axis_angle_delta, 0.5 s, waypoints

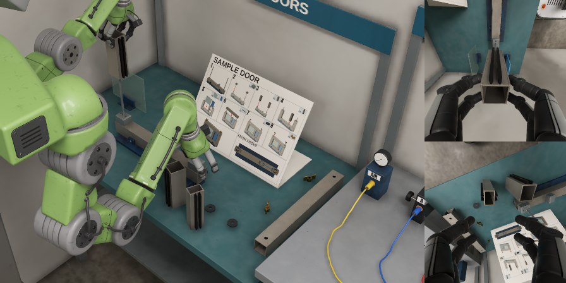R 504 -122 1009, 34 6 -94, 28 95 16, 70, tips 18 -43 147, 18 43 146, -18 43 147, -18 -43 146. L 629 366 1152, -1 31 -95, -100 -1 0, 38, tips 18 27 146, 18 -28 146, -18 -28 146, -18 27 146. Base. Camera -391 -980 2121, 57 52 -64, 68 -74 1

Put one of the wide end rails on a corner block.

right position: 0.0 0.0 0.0; thumb: 0.0 0.0 -0.1; index: 0.0 0.0 0.0; middle: 0.0 0.0 -0.1; ring: 0.0 0.0 0.0
left position: 0.0 0.0 -13.4; rotation: 0.99 -0.15 -0.06 0.1; gripper: 2.3; thumb: 0.0 -1.5 -0.5; index: 0.0 2.2 -0.7; middle: 0.0 2.2 -0.7; ring: 0.0 -2.1 -0.7
base: 0.0 0.0 0.0
